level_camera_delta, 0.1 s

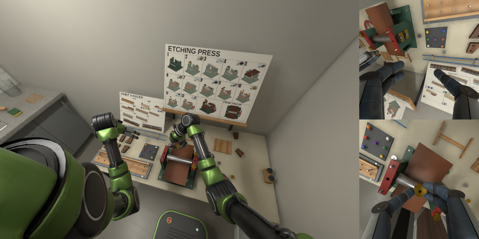R -10 732 397, 1 100 2, 94 -1 34, 16, tips 0 -17 144, 12 16 145, -12 16 146. L -276 659 436, 47 86 20, -82 33 47, 60, tips 0 39 145, 12 -38 146, -12 -37 146. Base. Camera 1833, 0 77 64, 100 0 0

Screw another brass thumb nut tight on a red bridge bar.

R445497514499467500485t500511495i500489496m500491496 L500500500500500500501t500500500i500500500m500500500 B500500500
